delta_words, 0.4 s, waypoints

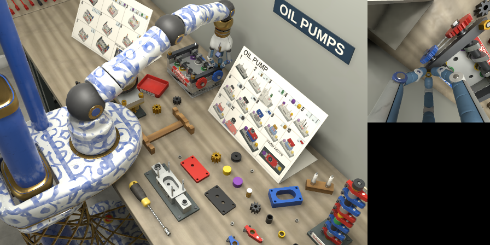R 152 1120 1326, 0 100 -1, -74 0 67, 11, tips 0 -14 148, 12 7 147, -12 7 147. Base. Camera 1236, 0 74 67, 100 -1 0

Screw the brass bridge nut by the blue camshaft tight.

R near 1 cw 13 close 11t500511496i489493495m511494495 B500500500
